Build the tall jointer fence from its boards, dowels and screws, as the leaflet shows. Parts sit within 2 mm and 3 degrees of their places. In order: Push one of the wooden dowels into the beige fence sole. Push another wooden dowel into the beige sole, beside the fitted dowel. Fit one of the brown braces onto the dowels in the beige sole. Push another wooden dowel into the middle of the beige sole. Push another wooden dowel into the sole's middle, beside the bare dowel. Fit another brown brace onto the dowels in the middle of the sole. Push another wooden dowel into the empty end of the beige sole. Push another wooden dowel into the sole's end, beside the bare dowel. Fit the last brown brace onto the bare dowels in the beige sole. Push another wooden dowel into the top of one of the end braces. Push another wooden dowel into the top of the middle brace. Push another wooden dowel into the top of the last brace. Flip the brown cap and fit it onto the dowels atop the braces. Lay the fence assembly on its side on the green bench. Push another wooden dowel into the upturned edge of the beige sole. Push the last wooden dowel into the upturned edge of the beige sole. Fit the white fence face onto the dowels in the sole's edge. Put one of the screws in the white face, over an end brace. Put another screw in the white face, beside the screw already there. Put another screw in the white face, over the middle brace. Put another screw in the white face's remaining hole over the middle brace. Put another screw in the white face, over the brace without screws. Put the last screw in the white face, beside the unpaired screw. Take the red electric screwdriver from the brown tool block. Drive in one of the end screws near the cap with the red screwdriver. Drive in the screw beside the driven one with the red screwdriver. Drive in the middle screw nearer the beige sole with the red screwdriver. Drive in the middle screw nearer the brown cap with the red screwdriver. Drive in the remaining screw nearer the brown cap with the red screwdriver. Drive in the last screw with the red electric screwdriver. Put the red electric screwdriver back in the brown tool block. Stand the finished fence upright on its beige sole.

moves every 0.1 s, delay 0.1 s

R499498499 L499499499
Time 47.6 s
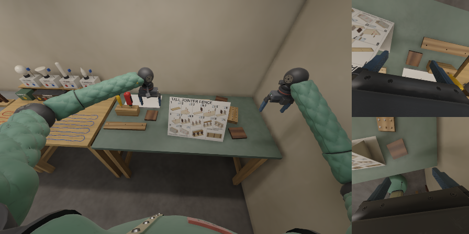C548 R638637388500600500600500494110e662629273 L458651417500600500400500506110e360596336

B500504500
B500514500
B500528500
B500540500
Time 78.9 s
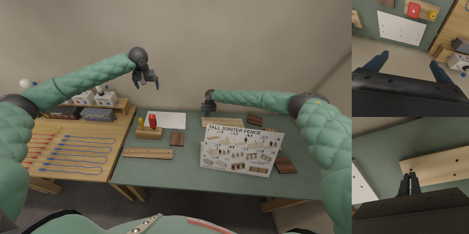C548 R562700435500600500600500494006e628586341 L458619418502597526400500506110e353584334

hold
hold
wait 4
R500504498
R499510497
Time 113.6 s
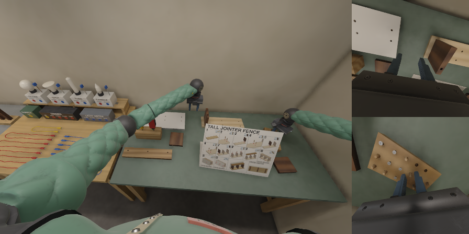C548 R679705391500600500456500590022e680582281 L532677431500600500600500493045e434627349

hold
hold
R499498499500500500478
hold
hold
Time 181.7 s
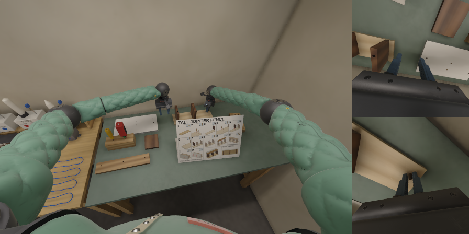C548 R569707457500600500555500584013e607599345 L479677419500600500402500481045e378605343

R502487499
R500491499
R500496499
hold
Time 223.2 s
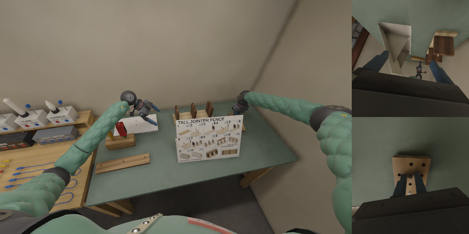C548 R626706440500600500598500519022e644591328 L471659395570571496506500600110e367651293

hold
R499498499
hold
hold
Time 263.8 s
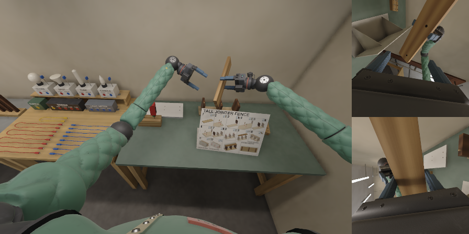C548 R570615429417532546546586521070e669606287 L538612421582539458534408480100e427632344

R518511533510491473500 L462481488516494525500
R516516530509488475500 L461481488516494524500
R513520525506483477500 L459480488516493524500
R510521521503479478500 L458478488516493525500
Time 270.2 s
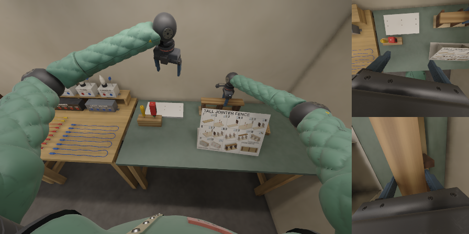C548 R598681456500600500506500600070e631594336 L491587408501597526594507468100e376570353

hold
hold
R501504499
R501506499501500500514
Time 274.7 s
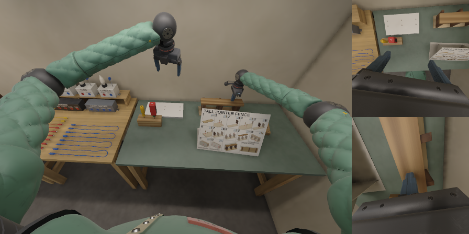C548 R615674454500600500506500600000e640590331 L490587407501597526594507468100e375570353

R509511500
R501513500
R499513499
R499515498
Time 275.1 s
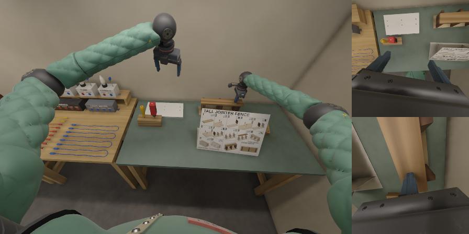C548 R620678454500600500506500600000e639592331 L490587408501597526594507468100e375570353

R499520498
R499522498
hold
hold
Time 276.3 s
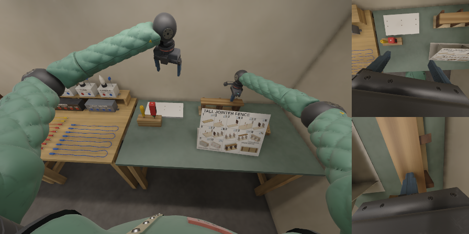C548 R608675454500600500506500600000e637590331 L490588408501597526594507468100e375570352

R442497502
R443500504
R447501503
R451500502
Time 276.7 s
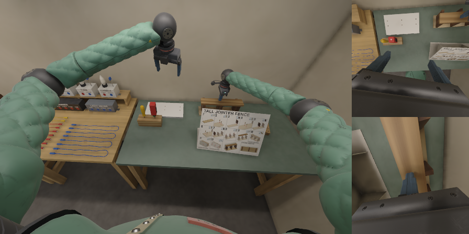C548 R586674456500600500506500600000e629592338 L491587408501597526594507468100e376570354

R461499501e466503517
R475502500
R488507499
R496513498
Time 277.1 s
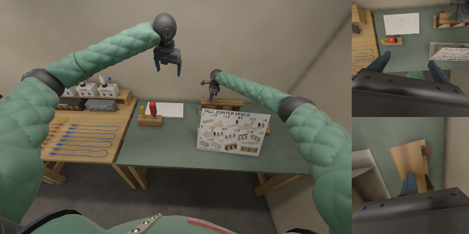C548 R569676457500600500506500600000e620594342 L491587408501597526594507468100e376570353

R499514499
R501514499
R501519499
R501520499
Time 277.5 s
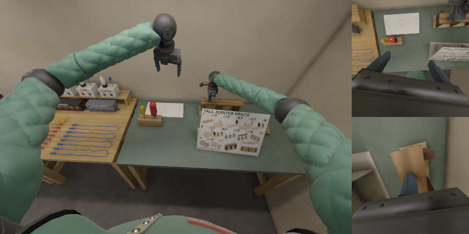C548 R568678458500600501506499600000e618595344 L491587409501597526594507468100e376570355

hold
hold
hold
R501509499
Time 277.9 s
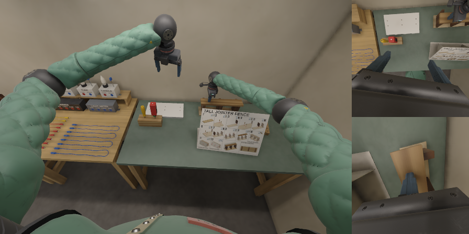C547 R568678459500600500506500600000e617596346 L491588410502597526594507468100e377571356

R501498499500501500510
R503486499501505500509
R505475498501511500528
R507475496501520500500e500492503
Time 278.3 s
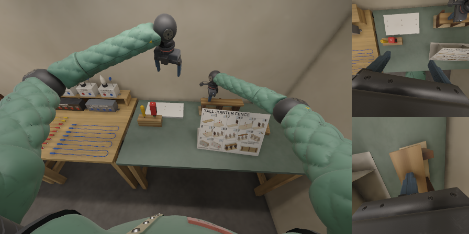C548 R569676457500600500511500599010e620593342 L491588409501597525594507468100e376570353

R508484495501528500540e495497504
R508492496500533500531e489503504
R509496498500534500531e488505504
R509499500500533500500e488505504
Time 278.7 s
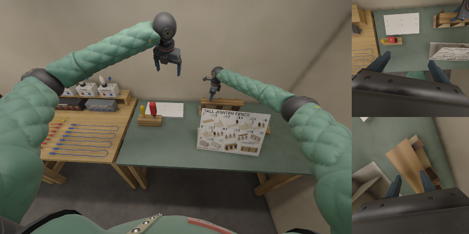C548 R572670457500600500549500587059e623592341 L491587408501597526594507468100e376570354

R510499500500534500520e489506504
R509498500500533501500e490505504
R510497498500533501500
R510495498500533500500
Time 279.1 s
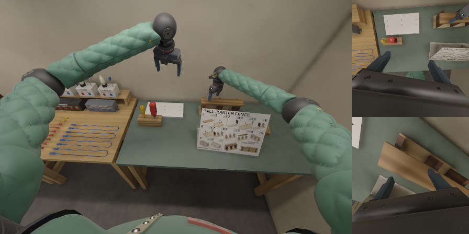C548 R575670457500600500581500559090e624593340 L491587408501597526594507468100e376570353

R509495498500533500500
R509496498500534500500
R509497498500533500500
R509498499500533500500e488502506
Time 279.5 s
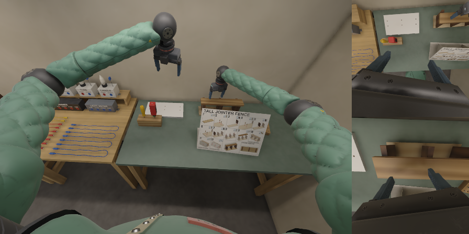C548 R580668457500600500600500508090e627595338 L491587408501597526594507468100e376570354

R509498499500533500500
R509496499500533500500
R509497498500533500500
R510496498500533500500
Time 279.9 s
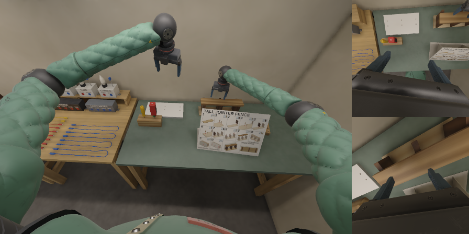C548 R584669457500600500592500461090e628596337 L491588408501597526594507468100e376570353

R509496498500533500500e489502507
R509496499500533500500
R508496499500533500500
R508497498500533500500
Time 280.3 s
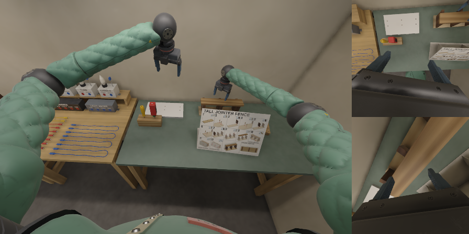C548 R588667457500600500568500427090e629596336 L491587408501597526594507468100e376570353

R508498498500533500500
R508499499500533500500
R507499499500532500500e487503507
R506502499500528500500e487502507
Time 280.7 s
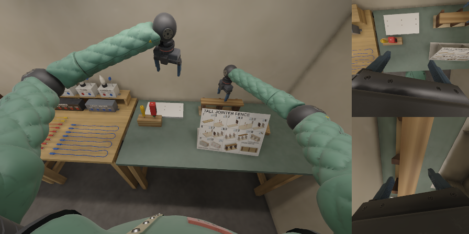C548 R591667457500600500526500403090e630598335 L491587408501597526594507468100e376570353

R507506499500522500500
R505514498500512500500
R502518498
R500513498
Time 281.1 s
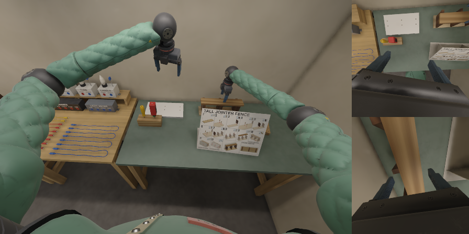C548 R594672457499600500494500400090e629600334 L491587408501597526594507468100e376570353

R499503499501500500500
hold
hold
hold
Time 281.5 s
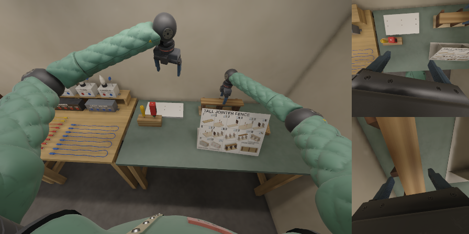C548 R594674457499600500494500400090e629601334 L491587408501597526594507468100e376570353

hold
hold
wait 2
R498504499500500499500
R497509499499500499500
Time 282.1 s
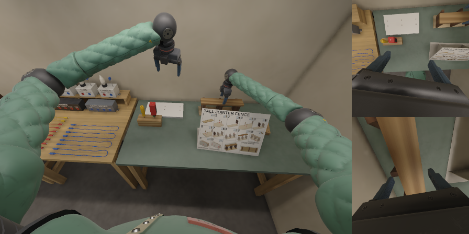C548 R594674457499600500494500400090e629601334 L491587408501597526594507468100e376570353

R497511499
R499510499
R500509498
R500508498
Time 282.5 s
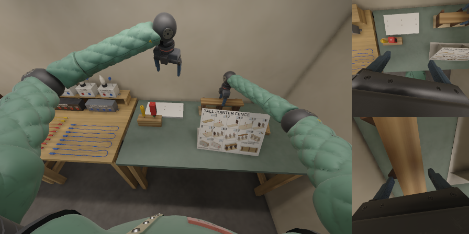C548 R594680457500600499494499400090e626603334 L491587408501597526594507468100e376570353

R500505498
hold
R499498499
R499498499500500500460
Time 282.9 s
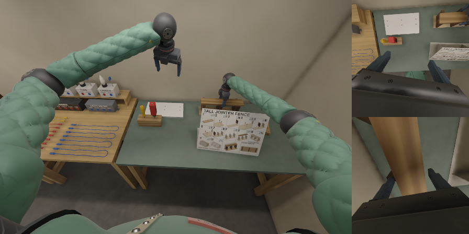C548 R594682457500600499494499400090e626604334 L491587408501597526594507468100e376570353

R499498499500500500460
R499498499500500500460
R499498498500500500460
R499498498500500500490
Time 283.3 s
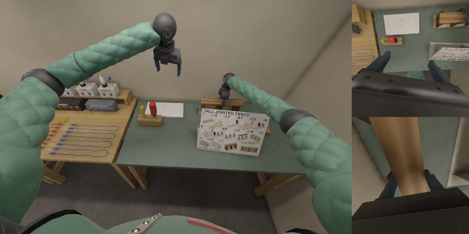C548 R594682457500600499494499400070e625604334 L491587408501597526594507468100e376570353

R499498499500500500490
R499498498500500500490
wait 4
R499490499
R499483499
R499475500e492489509
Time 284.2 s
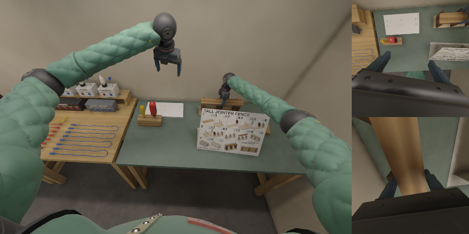C548 R594680456500600498494498400070e625604334 L491587408501597526594507468100e375570353

R499472499502500500500
R500470498
R500474498
R498483500
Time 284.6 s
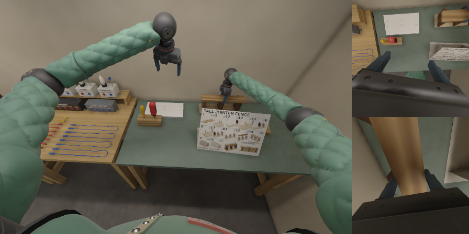C548 R594671456500600499494499400070e629599334 L490587407501597526594507468100e375570353

hold
hold
hold
hold
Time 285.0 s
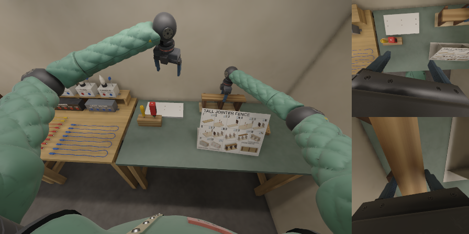C548 R593670456500600499494499400070e629599334 L491587408501597526594507468100e375570353

hold
R499482498 L491493494e494491498
R499469498 L482487491e485480494
R499454499 L471479487e477480489
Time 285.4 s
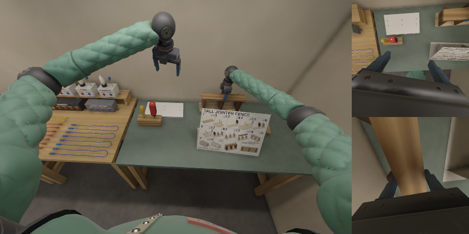C548 R593666456500600499494499400070e630597333 L487585406501597526594507468100e371565351

R499446499 L462474482e474486485
R499441499 L453468479
R498441499 L448464477
R498441500e493477512 L444463476
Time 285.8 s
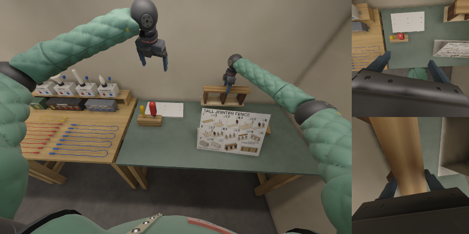C548 R594647456500600499494499400070e633591334 L472575400502596526594507468100e360560344

R499442500e493476512 L444462475
R500441500e492476513 L445462476
R499442499e491478512 L449465477
R495442498e490477513 L456468480e471480470
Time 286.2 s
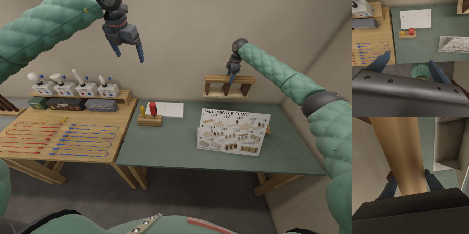C548 R594622456500600499494499400070e636580336 L447558389502596526594507468100e339552326

R490447496501498500500e489479512 L464475483e477479474
R483457493501491500500e488484511 L473479487e486487482
R477472490501483500500e488491510 L484487491e494497494
R472484488501479501500e488497509 L493493496
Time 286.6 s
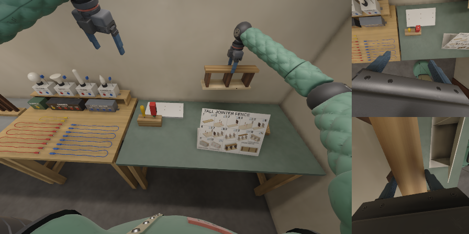C548 R589607455501600499503499400070e637574338 L436550385502597526594507468100e332546317

R468491487501478501500e487500509
R465494485501477500500e486502509
R465495484501478500500e485502510
R464494484501478500500e485502509
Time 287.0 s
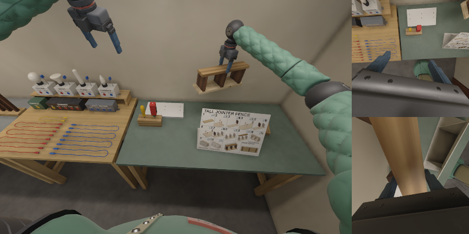C548 R573606448501600500540499409070e635574339 L434550384501597526594507468100e331545315

R462494483500477500500e483501510
R463494483500477500500e482500511
R464495484500478501500e482501511
R464495484501478501500e482501511 L501498498
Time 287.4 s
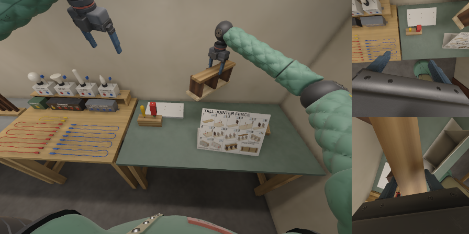C548 R559605443501600500567499425070e632574341 L434550384502597526594507468100e331545315

R465495485501478500500e481501511
R463494484501477500500e479501512
R463495483500478501500e478502512
R464495483500478501500e479501511
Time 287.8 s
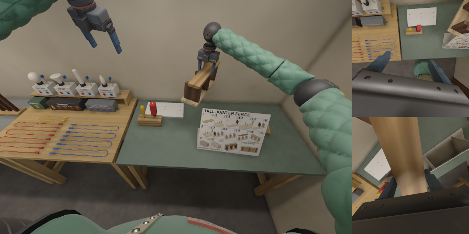C548 R541605436501600500590499456070e627574344 L434550384501597526594507468100e331545315

R464495484500478500500e478500511
R464495484501478500500e477500512
R464495484500478501500e476500512
R463495484500477501500e475500512
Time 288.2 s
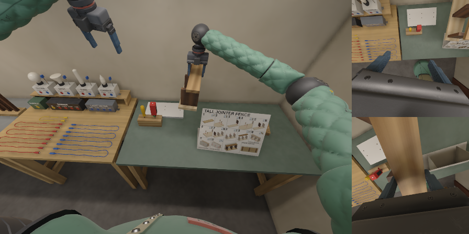C548 R528605431501600500599499484070e622574347 L435550384502597526594507468100e331545315

R466494485500479501500e476499511
R480494490501488501500e482501508
Re489500505 L502498498
R502495498
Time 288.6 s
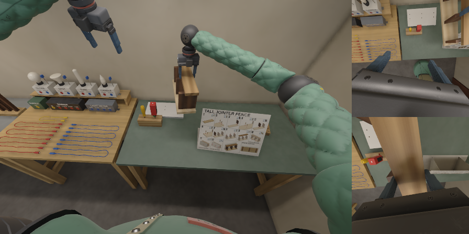C548 R517605426500600500600500509070e617574350 L435550384502597526594507468100e332545315

hold
hold
hold
R501495498
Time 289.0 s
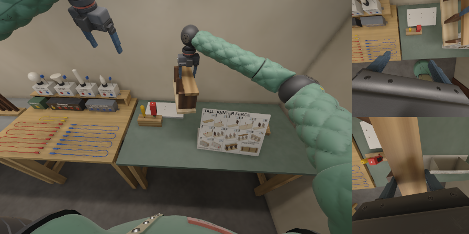C548 R517605426500600500600500509070e616574350 L435550384501597526594507468100e331545315

L501498497
hold
hold
hold
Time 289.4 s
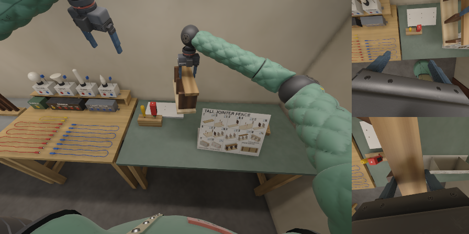C548 R517605426500600500600500509070e616574350 L435550384502597526594507468100e332545315

R487495493500490501500
R471494487500481501500 L502498498
R460494483500476501500
R462494483500478500500
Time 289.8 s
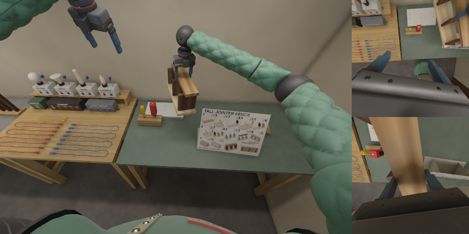C548 R509605423500600500596500527070e612574351 L435550384501597526594507468100e331545315

R462495482500477500500e471497511
R464495483500478501500e472497510
R465495484500478501500e470498510
R466495484500478501500e468499510
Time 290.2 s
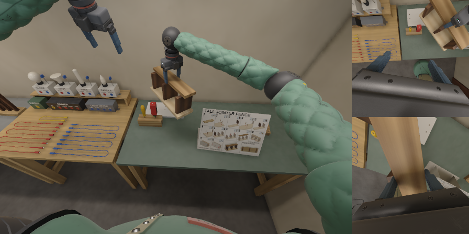C548 R492605416500600500579500561070e602573356 L436550384502597526594507468100e333545316

R463495483500477501500e466497510
R463494484500478501500
R463494483500478500500
R463495483500478500500 L501498498
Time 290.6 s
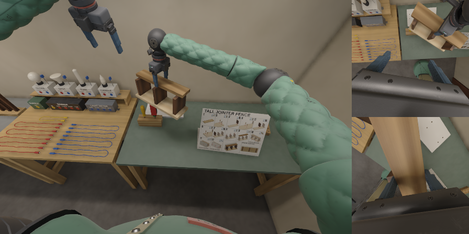C548 R478605410500600500557500582070e593572358 L435550384501597526594507468100e332545316

R464495484500478501500
R466496485500478501500
R470500486500478501500
R474506487500479500500
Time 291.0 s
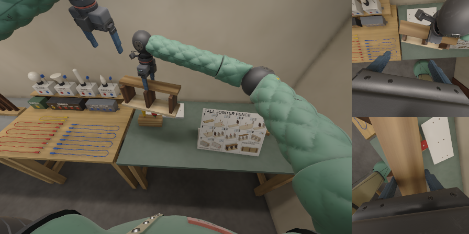C548 R463606405500600500526500596070e582571360 L436550384502597526594507468100e333545316

R478519488500485500500e475510501
R481531490499492500500e476515500
R490541493e485523497
R497546496e488526496
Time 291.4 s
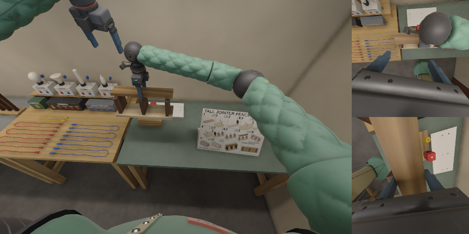C548 R453619401499600500507500600070e574577361 L436550384502597526594507468100e333545316

R502549498e492527495
R503548499e491528494
R503548498e490527494
R501547497e489524494
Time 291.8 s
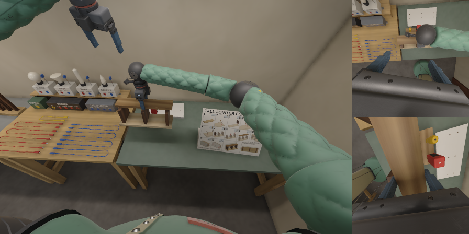C548 R453639401499600500507500600070e574586358 L436550384501597526594507468100e333545316

R501549497
R501548498
R502546498
R502544499
